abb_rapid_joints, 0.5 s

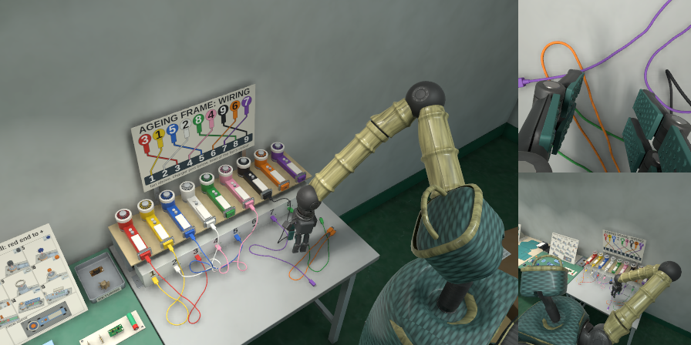R joints 130 36 28 125 101 39 9, 606 -191 104, 5 9 -99, 84 -54 0, 50. Torso joints 668. Camera -10 711 1464, 49 -54 -68, -73 -68 2
MoveAbsJ [130.1,35.8,27.8,124.8,100.7,38.7,9.3], vmax, fine, tool0;
g_MoveTo 50.3;
Set_torso [668.0];

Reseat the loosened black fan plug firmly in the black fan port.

MoveAbsJ [123.7,45.3,39.3,114.9,111.6,51.0,-46.4], vmax, fine, tool0;
